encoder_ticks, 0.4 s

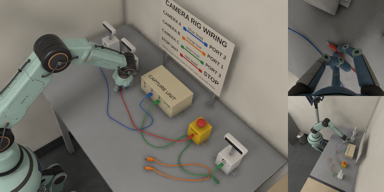R joints 2 35 87 30 51 75, 549 73 868, 5 38 -92, -11 -92 -38, 21, tips 0 28 103, 11 6 146, -12 7 146. Torso joints 218. Base. Camera 54 -809 2010, 37 51 -77, 81 -59 0
2074,2443,3036,2391,2623,2900,21,0,28,103,11,6,146,-12,7,146,218,0,0,2048

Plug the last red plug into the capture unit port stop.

2074,2443,3036,2391,2624,2900,7,0,28,101,-5,-3,138,6,-2,138,218,0,0,2048
